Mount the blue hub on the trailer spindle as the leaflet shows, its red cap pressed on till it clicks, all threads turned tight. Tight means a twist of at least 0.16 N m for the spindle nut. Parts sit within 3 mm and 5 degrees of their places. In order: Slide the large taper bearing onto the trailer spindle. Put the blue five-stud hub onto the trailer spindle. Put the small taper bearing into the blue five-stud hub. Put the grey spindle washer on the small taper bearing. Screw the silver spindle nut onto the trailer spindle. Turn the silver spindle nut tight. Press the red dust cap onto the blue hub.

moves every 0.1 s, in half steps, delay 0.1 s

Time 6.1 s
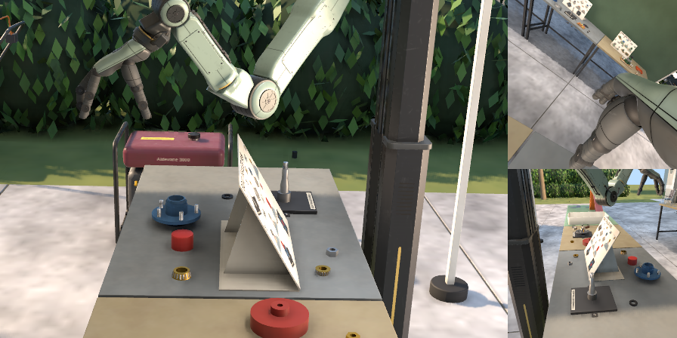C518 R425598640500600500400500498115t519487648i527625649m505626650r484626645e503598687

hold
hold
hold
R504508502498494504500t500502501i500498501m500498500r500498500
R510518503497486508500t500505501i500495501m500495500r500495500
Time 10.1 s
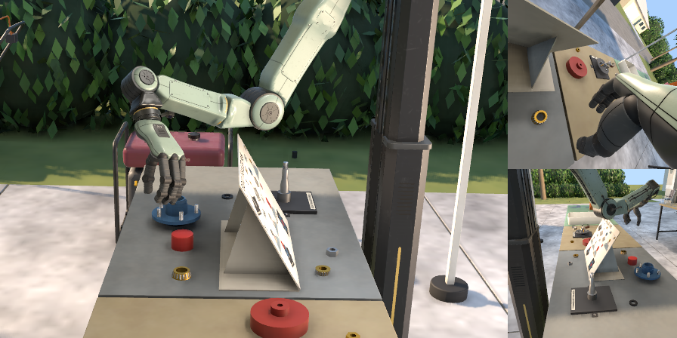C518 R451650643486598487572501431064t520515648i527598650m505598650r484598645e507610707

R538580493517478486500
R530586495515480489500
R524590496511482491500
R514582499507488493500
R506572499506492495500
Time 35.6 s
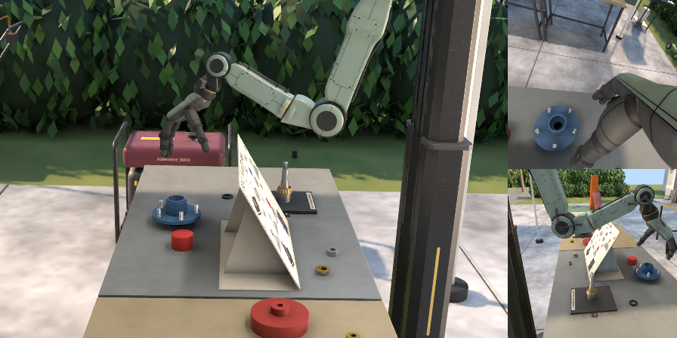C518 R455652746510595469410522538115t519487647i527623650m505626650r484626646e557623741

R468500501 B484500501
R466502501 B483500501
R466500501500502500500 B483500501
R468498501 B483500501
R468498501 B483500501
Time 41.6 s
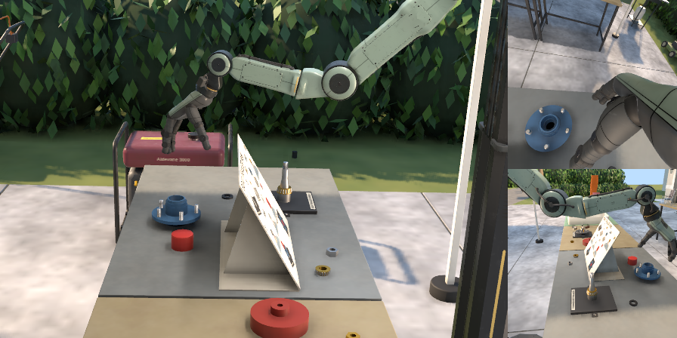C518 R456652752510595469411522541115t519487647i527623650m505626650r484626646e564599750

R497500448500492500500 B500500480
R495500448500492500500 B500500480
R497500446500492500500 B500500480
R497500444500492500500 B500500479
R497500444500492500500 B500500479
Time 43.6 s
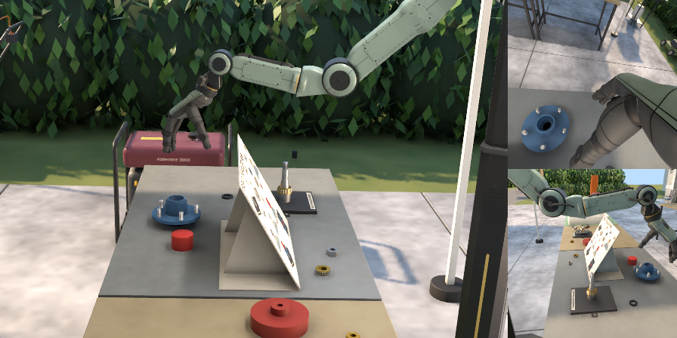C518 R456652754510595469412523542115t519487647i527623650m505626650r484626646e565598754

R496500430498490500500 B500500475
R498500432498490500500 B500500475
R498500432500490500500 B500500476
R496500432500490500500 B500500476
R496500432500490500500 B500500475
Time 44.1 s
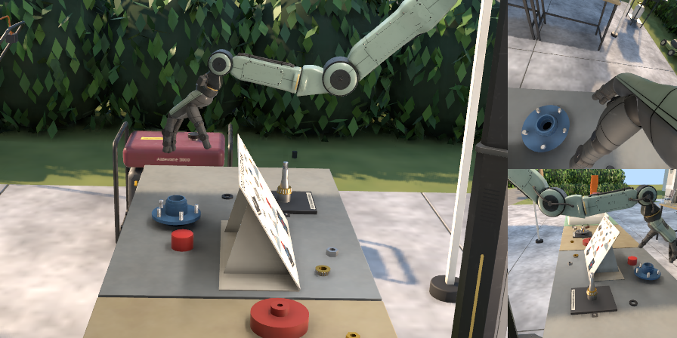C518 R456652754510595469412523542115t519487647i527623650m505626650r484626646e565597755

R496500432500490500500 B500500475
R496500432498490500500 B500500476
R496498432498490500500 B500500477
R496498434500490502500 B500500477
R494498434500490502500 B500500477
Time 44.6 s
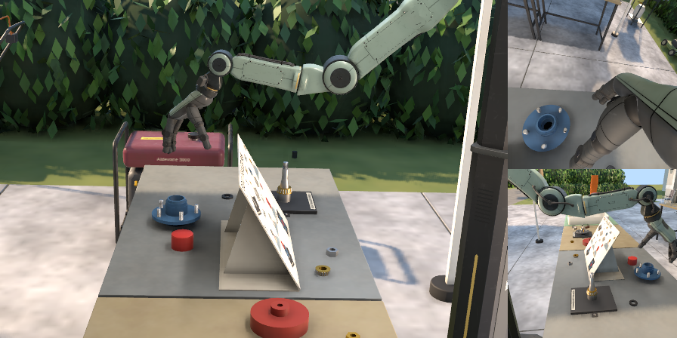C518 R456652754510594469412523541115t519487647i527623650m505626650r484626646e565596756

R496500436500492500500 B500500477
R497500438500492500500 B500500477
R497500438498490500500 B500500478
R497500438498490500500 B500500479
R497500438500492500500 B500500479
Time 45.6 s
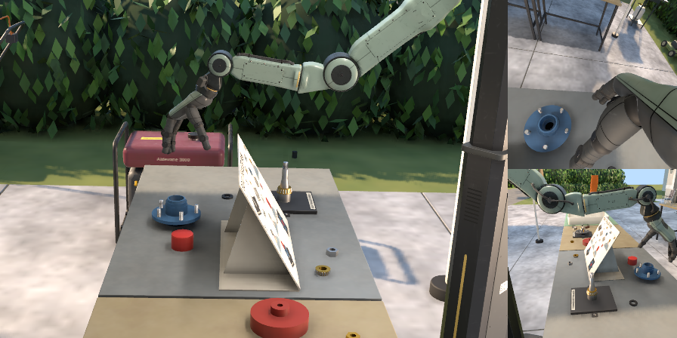C518 R456652753509595469412522541115t519487647i527623650m505626650r484626646e565594757

R497500446498492500500 B500500482
R498500450498492500500 B500500483
R498500452500492500500 B500500484
R498498452500494500500 B500500484
R498498454500494500500 B500500484
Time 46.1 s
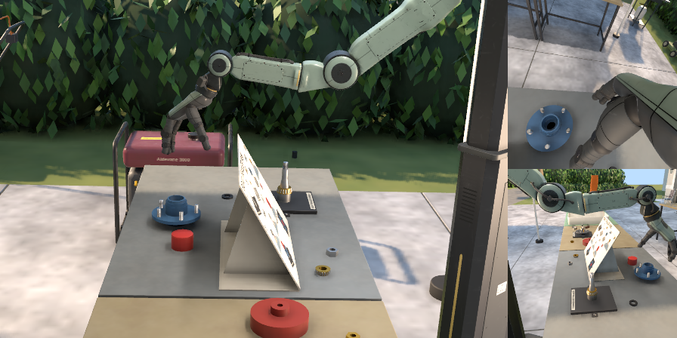C518 R456652751510595469411523540115t519487647i527623650m505626650r484626646e565593757

R498500458500494500500 B500500486
R498500458500494500500 B500500487
R498500458500494500500 B500500487
R499500462500494500500 B500500487
R499500466498494500500 B500500489
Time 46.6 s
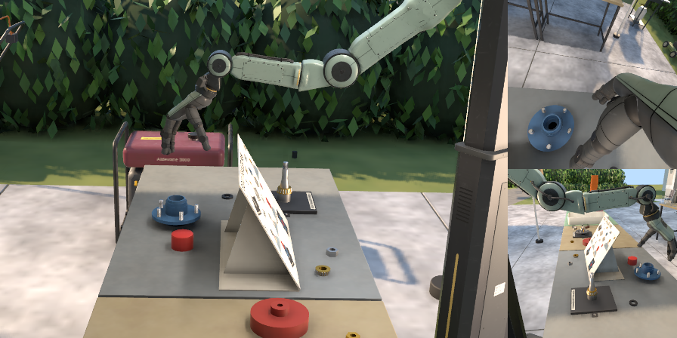C518 R456652750510595469411523540115t519487647i527623650m505626650r484626646e565592756

R497498468498496500500 B500500490
R497498468500496500500 B500500490
R499500470500496500500 B500500491
R500500474500496500500 B500500492
R500500476500496500500 B500500493
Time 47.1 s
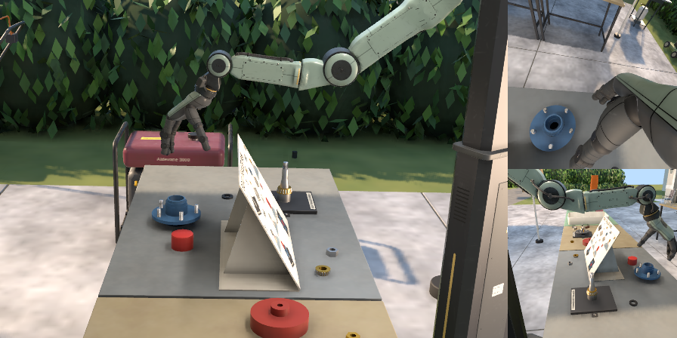C518 R455652749510594469411523539115t519487647i527623650m505626650r484626646e565591756

R498500476500496502500 B500500494
R498500480 B500500495
R501500484500498500500 B500500495
R501500486 B500500496
R499500488500498500500 B500500497
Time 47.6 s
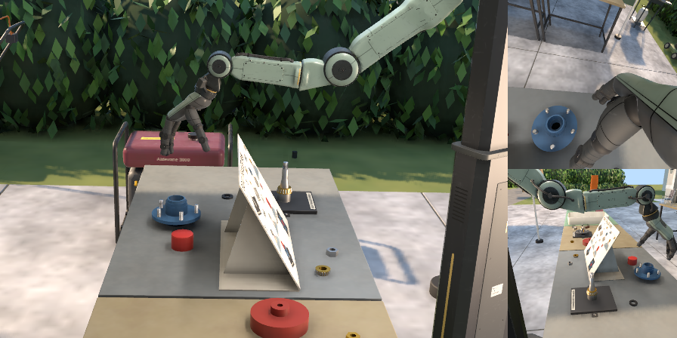C518 R455652748510595469411522539115t519487647i527623650m505626650r484626646e565591756

R499498490
R501498490500498500500
R502500496
B501500500
R504500498 B502500500
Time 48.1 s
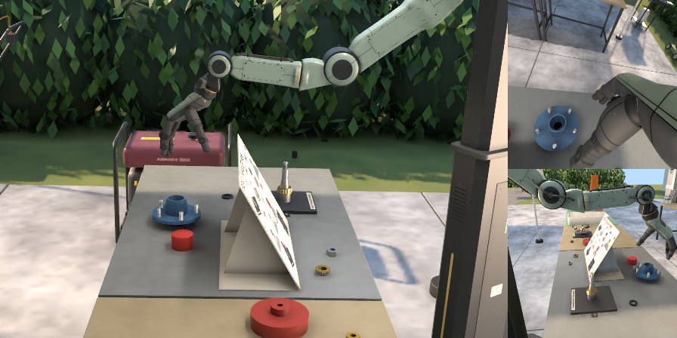C518 R455652746510595469410522538115t519487647i527623650m505626650r484626646e565590755

R505500494 B504500500
R505500492 B505500500
R505500492 B506500500
R507500489 B507500500
R509500485 B508500500
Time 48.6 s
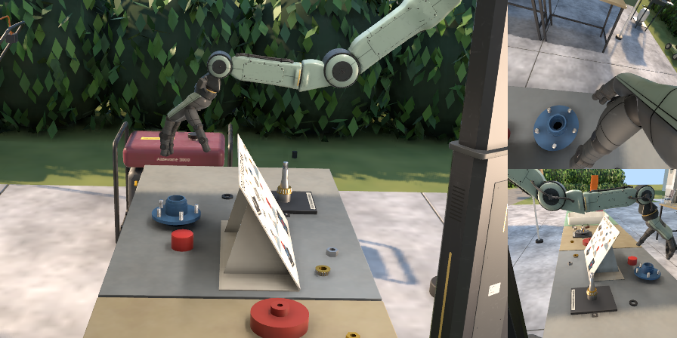C518 R455652747510595469410522538115t519487647i527623650m505626650r484626646e565592757

R511500483 B509500499
R511500483 B510500499
R511500483 B511500500
R512500479 B512500500
R516500477 B513500500
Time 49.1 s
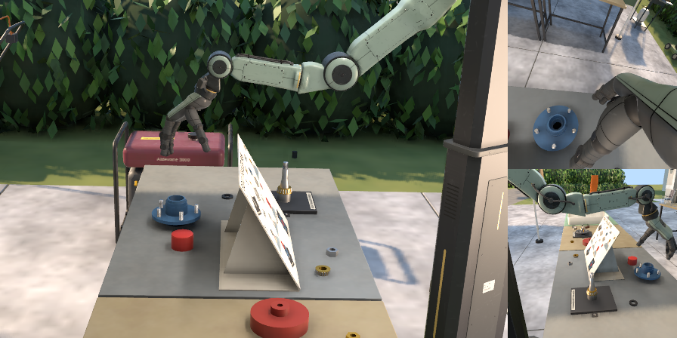C518 R455652747510595469410522538115t519487647i527623650m505626650r484626646e565595759

R516500475 B514500499
R514500475 B514500499
R516500477 B514500500
R518500474 B515500500
R517498470 B516500499
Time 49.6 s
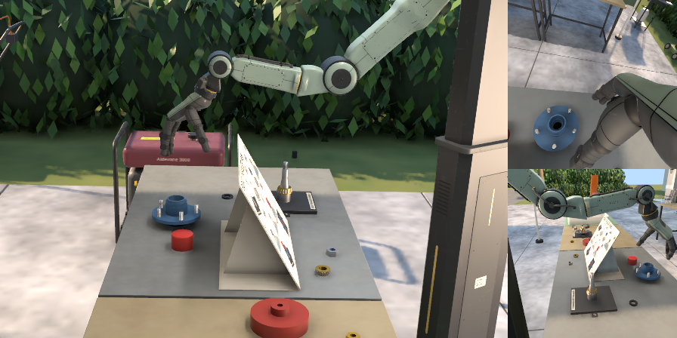C518 R456652747510595469410522538115t519487647i527623650m505626650r484626646e564599763

R517500470 B516500499
R518502472 B517500500
R517500470 B517500500
R517500470 B517500499
R518500472 B516500499
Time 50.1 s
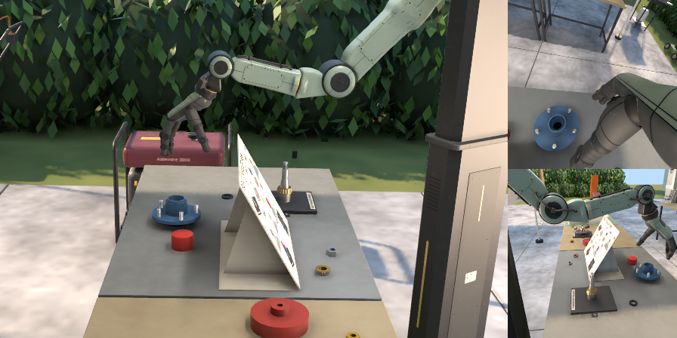C518 R455652746510595469410522539115t519487647i527623650m505626650r484626646e564602768

R518500472 B516500500
R517498470 B516500500
R517500470 B517500499
R517500470 B516500499
R516500475 B515500500
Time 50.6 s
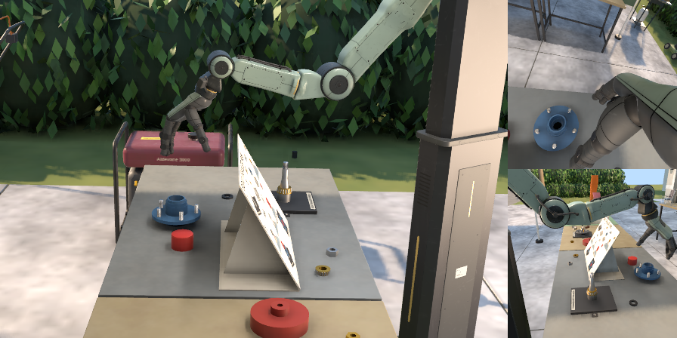C518 R455652746510595469411522539115t519487647i527623650m505626650r484626646e563605772

R516500475 B515500500
R516500473 B515500500
R516500477 B514500499
R514500479 B513500499
R512500479 B512500500
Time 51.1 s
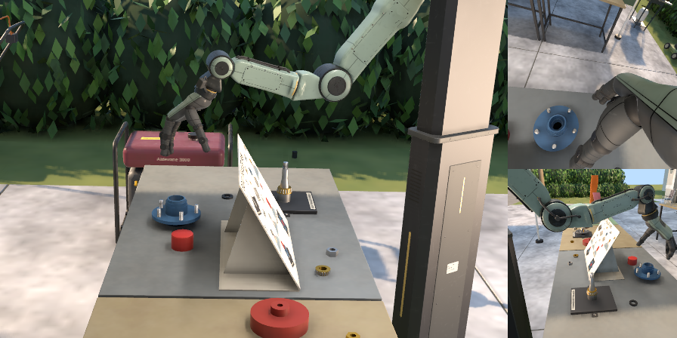C518 R455652747510595469411522539115t519487647i527623650m505626650r484626646e561607776

R512500479500498500500 B511500500
R512498481 B510500500
R511498483 B509500500
R509500485 B508500500
R509502487 B507500499
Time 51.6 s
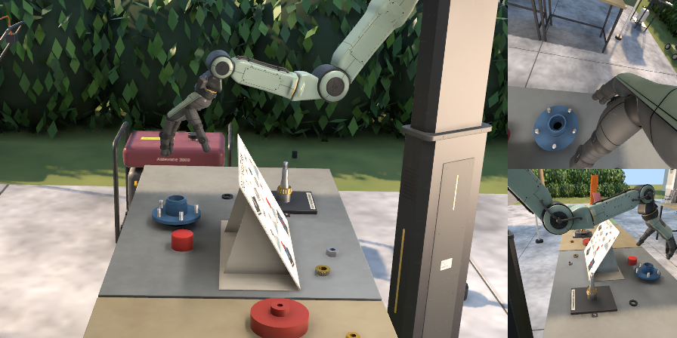C518 R455652746510595469410522538115t519487647i527623650m505626650r484626646e560608779

R507500489 B506500499
R505500492 B505500500
R505500494 B504500500
R504500496 B503500500
hold
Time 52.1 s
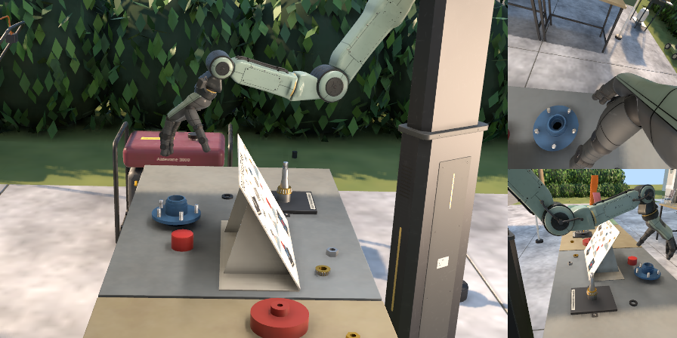C518 R455652747510595469410522538115t519487647i527623650m505626650r484626646e560608781

hold
hold
R500504500
R500516500e500516500
R500532500e500534500
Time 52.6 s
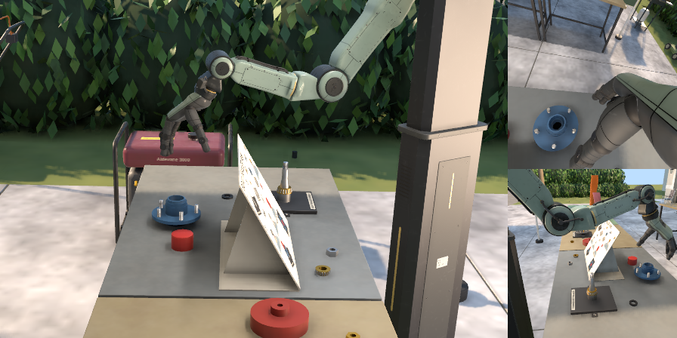C518 R455653747510595469410522538115t519487647i527623650m505626650r484626646e560609781

R502538500e500542500
R500532500e500536500
R500518500e500520500
hold
hold
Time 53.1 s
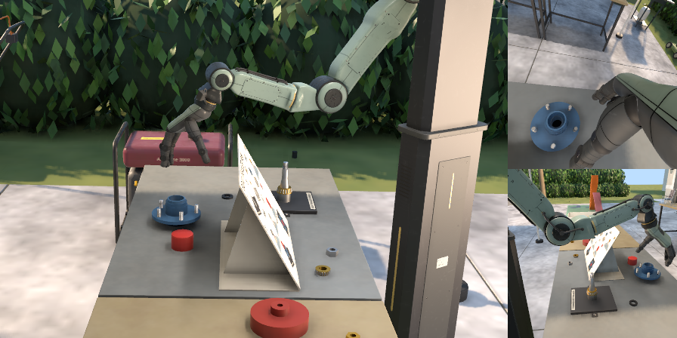C518 R455660747510595469410522538115t519487647i527623650m505626650r484626646e560617781

hold
hold
R495508486
R487516469
R478522452
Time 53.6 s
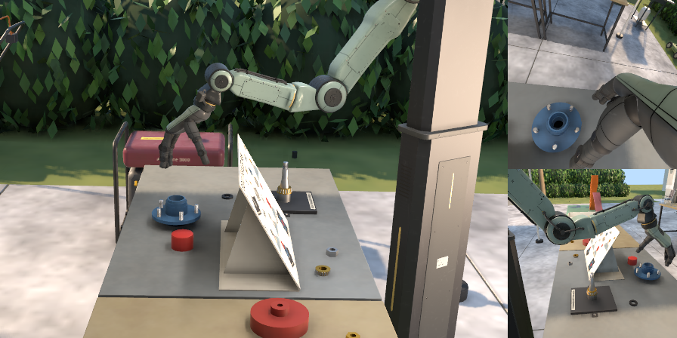C518 R454662743511595469410522538115t519487647i527623650m505626650r484626646e558615779

R471528438500502500500
R472536436
R475540444
R485538465
R495528486
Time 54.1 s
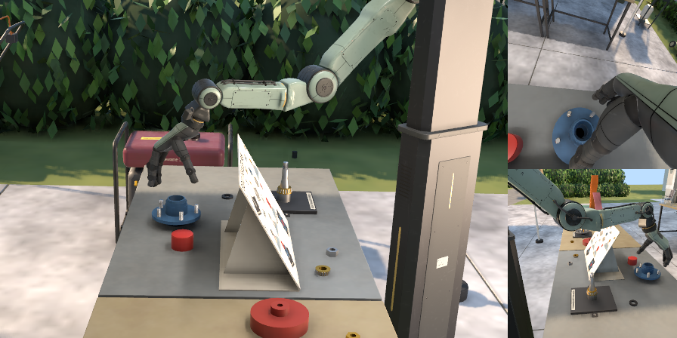C518 R447672729511595469411523539115t519487647i527623650m505626650r484626646e550605771

R500516498498502502500
R500504500
hold
hold
R500518500
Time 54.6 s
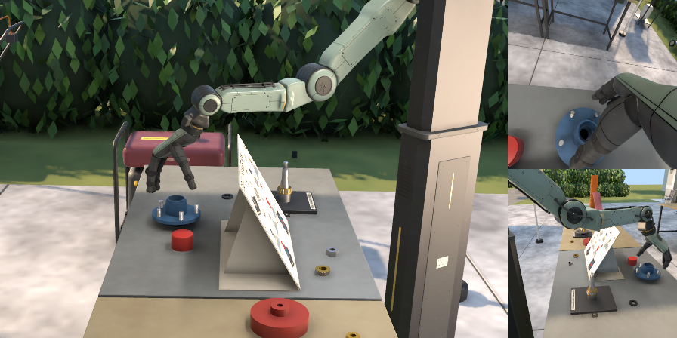C518 R447674728510594469411523539115t519487647i527623650m505626650r484626646e550605770

R498538500500500502500
R498550500
R500552500
R500550500
R502544500
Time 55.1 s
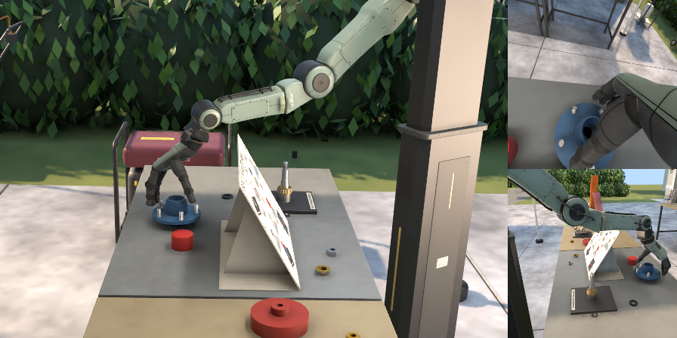C518 R447687728510594469411522539115t519487647i527623650m505626650r484626646e547602769

R504530498
R508520497
R506510497
hold
hold
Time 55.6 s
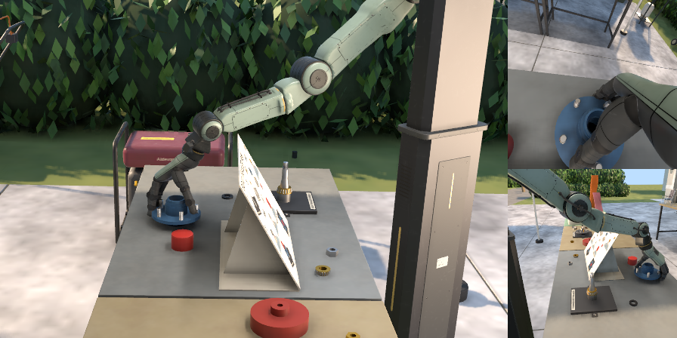C518 R448692728509595469411522539115t519487647i527624649m505626650r484626646e545600768

Rt500506501i499500500m500498500r500499500
Rt500509501i500499500m500495500r500496500
Rt500508501
Rt500506500i501500500m500495500r500496500
Rt500505500i500501500m501500500r500496500
Rt500504500m500501500r500496500
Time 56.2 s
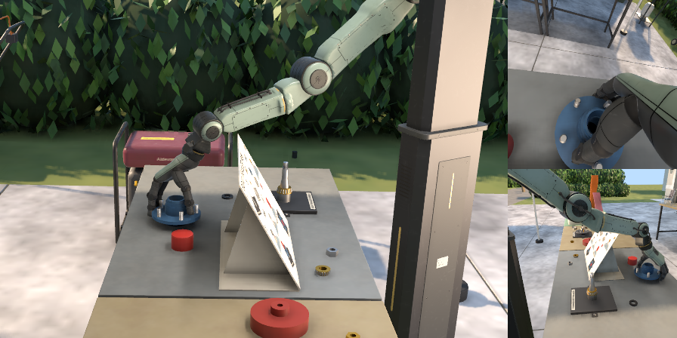C518 R448692728509595469411522539105t520499649i528624649m505622650r484620646e545600768

Rt500505500r500496500
Rt500506500r500496500
Rt500506500r500501500
Rt500507500
Rt500507500
Rt500507500i500497501m500498500
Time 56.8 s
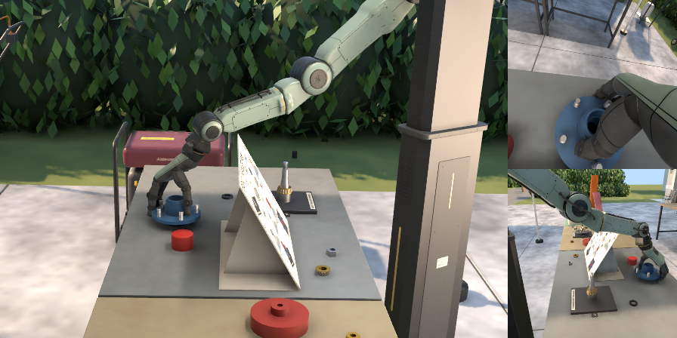C518 R448692728509595469411522539097t520508649i527625649m505623650r484619646e545600768

Rt501518500i500490503m500493501r500498500
Rt501528497i499483504m500489501r500497500
Rt502531496i499482504m500489501r500496500
Rt502533495i499481503m500488500r500496500
Rt502532496i499481504r501495501
hold
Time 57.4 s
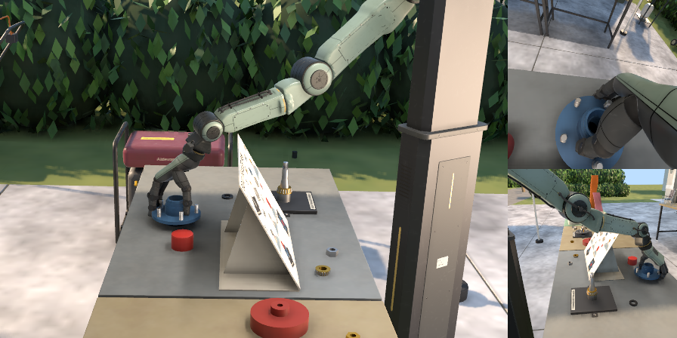C518 R448692728509595469411521539091t520511648i527622650m505621650r483617645e546601768

hold
R498490502
R498482502
R498474502
R500462502t501532496r501497500
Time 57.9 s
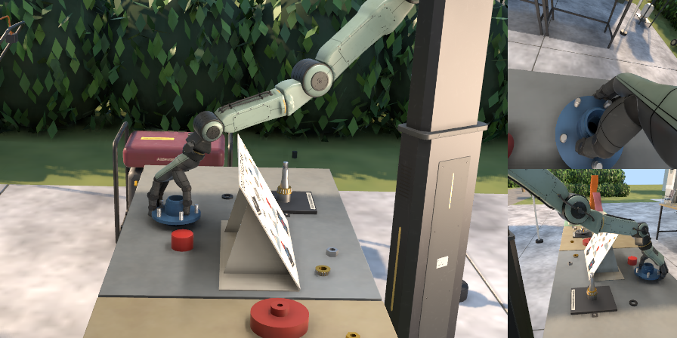C518 R448692728509595469411522539092t520511648i527623650m505621650r483617646e548603769

R505444506500498500500
R513438513
R522428526500496500500
R531430533500494500500
R533434535500494500500
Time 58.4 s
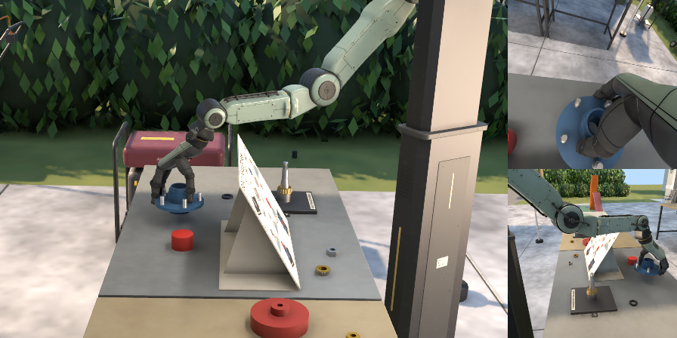C518 R451680732509595469410521538092t518511648i527623650m504622650r483618646e557613774

R542438539500494498500
R546434544500492498500
R556436547500492498500
R565436551500490498500
R573438554502490498500
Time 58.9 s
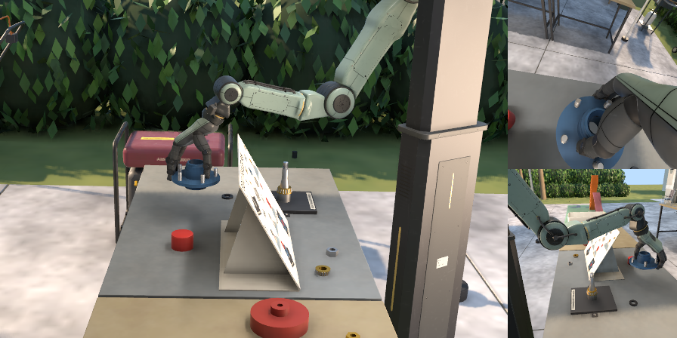C518 R465666743511595469407521532092t518511648i527623650m504622650r483618646e571623783

R579440553502490498500t504532496r501495501
R585448549500488496500
R587454549500488496500
R588458546502488498500
R592462544502488498500
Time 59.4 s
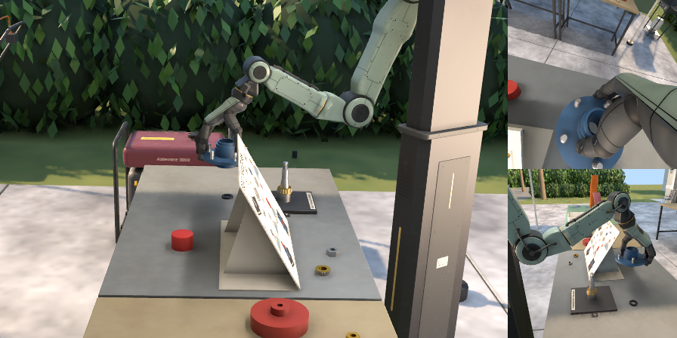C518 R487655757513595471405520523092t519511649i527623650m504622650r483618646e588631791

R596468542500488496500
R600474537500490496500r501497500
R597482532502490498500
R595490526502490498500
R584498519502492496500
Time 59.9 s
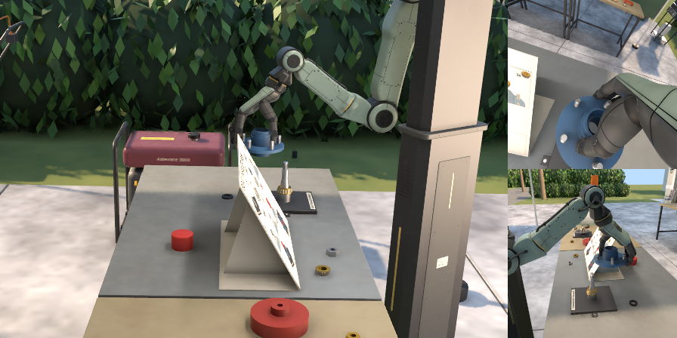C518 R513650766515595472403519514092t519511649i527623650m504622650r483618646e610635797

R567502514502494496500r501496501
R547504510500494498500
R527508506
R512504503502498498500
R504496502502498498500
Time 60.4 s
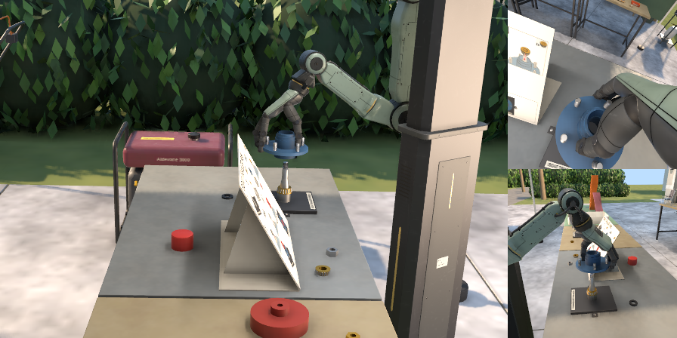C518 R527654769517595473402520509092t519511649i527623650m504622650r483618646e623636799

hold
hold
R502488502502500498500
hold
R500492500
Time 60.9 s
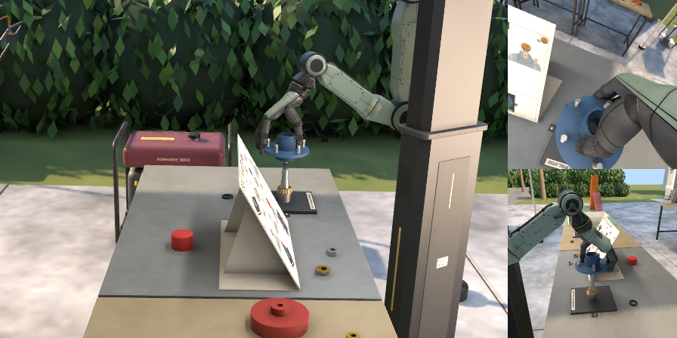C518 R528654769518595474403521508092t519511649i527623650m504622650r483618646e622636799

R500502500
R502514502
R502524502
R500532502
R500540502
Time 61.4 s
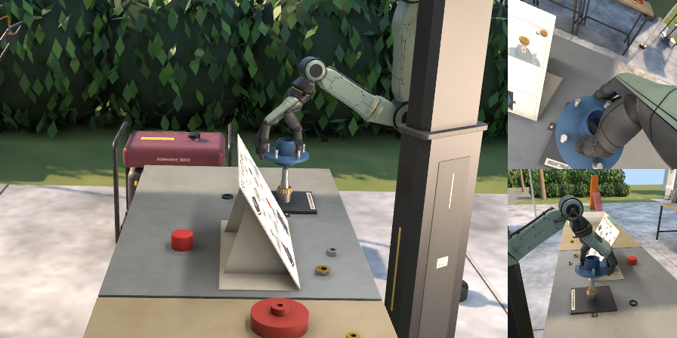C518 R528661769518595474403521508092t519511649i527623650m504622650r483618646e626635799

R502544502
R502540502
R500534502
R500530502
R502526502
